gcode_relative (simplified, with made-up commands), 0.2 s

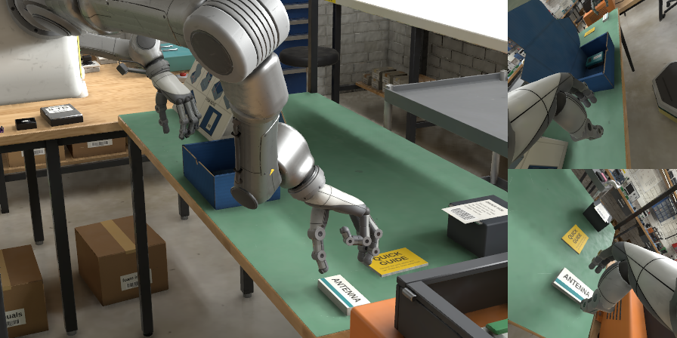R 486 -425 854, 0 -21 -98, 100 3 0, 66, tips 12 10 134, 26 92 136, 7 92 135, -11 44 71. L 426 374 864, 0 0 -100, -49 87 0, 49, tips 13 -18 134, 25 -83 135, 7 -83 135, -11 -84 131. Base. Camera -109 -1514 1477, 35 87 -35, 93 -37 -2

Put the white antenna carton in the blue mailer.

T1 G91 G1 X0.0 Y0.0 Z0.0 A0.0 B0.0 C0.0 S66.4
T2 G91 G1 X0.0 Y0.0 Z0.0 A0.0 B0.0 C0.0 S49.2
